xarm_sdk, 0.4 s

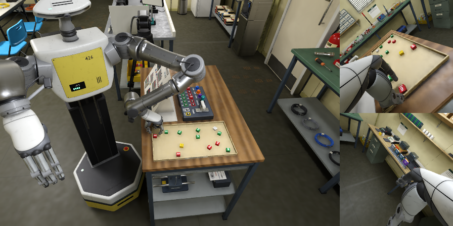R 606 -224 423, 0 0 -100, 100 0 0, 104, tips 9 -10 133, 25 112 135, 7 113 135, -11 113 131. L 387 224 42, 0 0 -100, -59 -81 0, 22, tips 14 -24 135, 16 -78 136, 7 -47 80, -11 -44 71. Base. Camera 1033 -152 899, -59 43 -69, 57 82 3
right.set_servo_cartesian([605.7, -223.7, 422.9, -179.9, 0.0, 90.0])
right.set_gripper_position(850)
right.move_thumb(8.8, -10.0, 133.1)
right.move_index(24.9, 112.2, 134.9)
right.move_middle(6.5, 112.7, 135.3)
right.move_ring(-11.4, 113.1, 131.3)
left.set_servo_cartesian([386.9, 224.2, 42.2, -179.9, 0.2, -36.3])
left.set_gripper_position(182)
left.move_thumb(14.2, -24.2, 134.6)
left.move_index(16.2, -77.8, 135.8)
left.move_middle(7.0, -47.4, 79.8)
left.move_ring(-10.8, -43.5, 71.0)
base.move(0.0, 0.0, 0.0)

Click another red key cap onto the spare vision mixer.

right.set_servo_cartesian([605.7, -223.6, 422.9, -179.9, 0.1, 90.0])
left.set_servo_cartesian([384.2, 222.2, 39.2, -179.9, 0.2, -36.4])
left.set_gripper_position(57)
left.move_thumb(16.0, -34.5, 134.6)
left.move_index(16.3, -66.2, 135.9)
left.move_middle(6.1, -47.4, 80.0)
left.move_ring(-10.8, -43.7, 70.7)
base.move(0.0, 0.1, 0.0)
